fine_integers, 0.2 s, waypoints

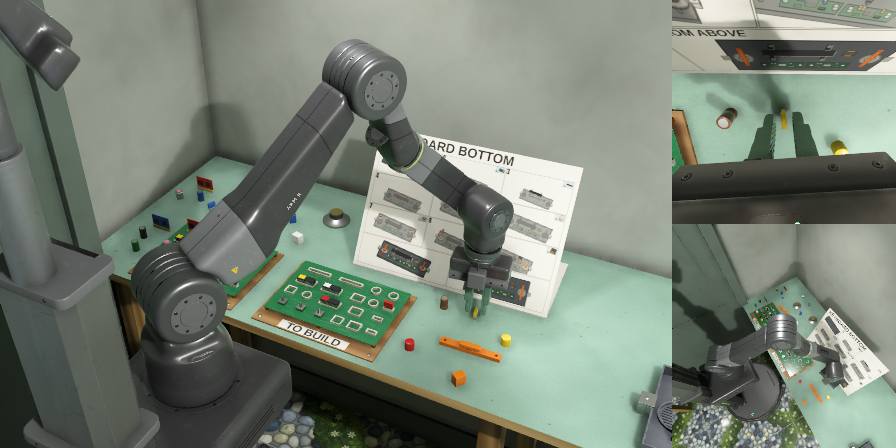R 515 -340 29, 0 0 -100, 12 -99 0, 19. Base. Camera -631 -663 1039, 72 40 -57, 47 -88 -2
51492,-34003,2907,-31324,-1965,-25,1866,0,0,0

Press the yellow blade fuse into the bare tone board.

51492,-34003,2307,-31326,-2145,47,1866,15,-43,0
